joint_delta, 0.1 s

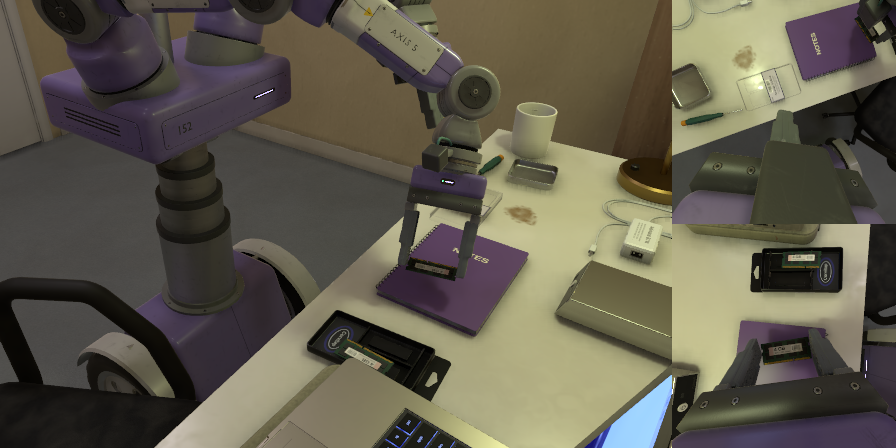R joints -15 80 -13 46 -41 65 -72, 630 -141 63, 11 -48 -87, -97 -26 2, 67. L joints -5 33 -6 120 -30 1 -4, 499 124 144, 44 -24 -86, -48 -88 0, 0. Torso joints 199. Camera 853 -722 512, -46 71 -54, 83 55 1

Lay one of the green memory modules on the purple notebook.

R473538506459498510500497 L500500500500500500500501
